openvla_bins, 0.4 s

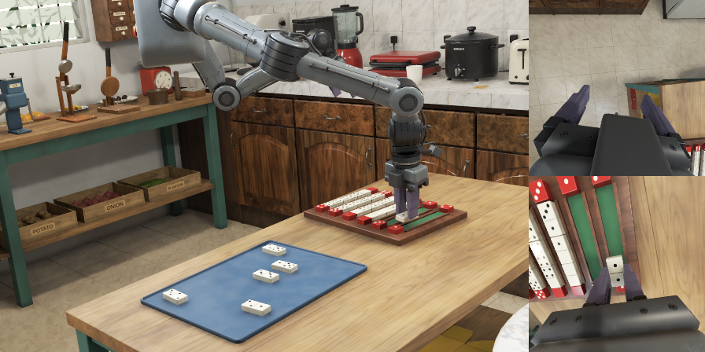R 345 83 1660, 10 91 40, 62 26 -74, 26. L 279 -287 2365, 47 80 37, 48 12 -87, 94. Base. Camera 1434, -8 -96 -27

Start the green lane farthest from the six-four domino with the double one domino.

130 136 131 128 126 127 0 128 128 128 128 128 128 255 128 128 128
